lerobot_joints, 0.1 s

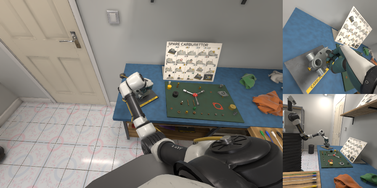R joints 24 -5 85 -37 -84 53, 538 -284 104, 3 -4 -100, 56 -83 5, 0, tips 12 40 123, 24 58 125, 6 51 122, -10 43 56, -22 42 51. Torso joints 395. Base. Head -26 49. Camera 68 -36 694, 58 -28 -76, -43 -90 0
{"j1.pos": 24.4, "j2.pos": -5.4, "j3.pos": 84.5, "j4.pos": -37.4, "j5.pos": -84.5, "j6.pos": 52.8, "grip.pos": 0, "thumb_x.pos": 12.2, "thumb_y.pos": 40.2, "thumb_z.pos": 123.2, "index_x.pos": 23.9, "index_y.pos": 57.9, "index_z.pos": 124.9, "middle_x.pos": 5.8, "middle_y.pos": 50.6, "middle_z.pos": 122.4, "ring_x.pos": -9.9, "ring_y.pos": 42.8, "ring_z.pos": 55.5, "little_x.pos": -21.8, "little_y.pos": 41.8, "little_z.pos": 50.8, "t1.pos": 395.0, "forward.pos": 0.0, "left.pos": 0.0, "turn_left.pos": 0.0, "pan.pos": -25.7, "tilt.pos": 48.8}

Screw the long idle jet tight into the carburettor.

{"j1.pos": 24.6, "j2.pos": -5.4, "j3.pos": 84.4, "j4.pos": -37.4, "j5.pos": -84.4, "j6.pos": 52.7, "grip.pos": 3, "thumb_x.pos": 12.1, "thumb_y.pos": 37.1, "thumb_z.pos": 123.1, "index_x.pos": 24.5, "index_y.pos": 60.9, "index_z.pos": 125.0, "middle_x.pos": 5.8, "middle_y.pos": 54.1, "middle_z.pos": 122.4, "ring_x.pos": -10.0, "ring_y.pos": 42.2, "ring_z.pos": 56.1, "little_x.pos": -21.4, "little_y.pos": 41.8, "little_z.pos": 50.8, "t1.pos": 395.0, "forward.pos": 0.0, "left.pos": 0.1, "turn_left.pos": 0.0, "pan.pos": -25.6, "tilt.pos": 48.7}
